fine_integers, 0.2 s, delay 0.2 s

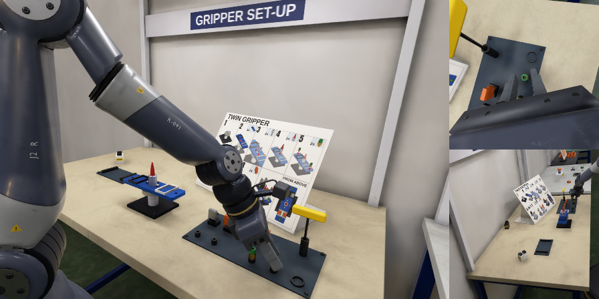R 381 -290 38, 27 -47 -84, -87 -49 0, 28. Base. Camera -42 -423 373, 82 51 -26, 54 -84 5
38078,-28995,3791,23942,-13932,7001,2845,0,0,0

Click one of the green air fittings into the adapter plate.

38097,-29050,3791,23937,-13938,7007,45,0,0,0
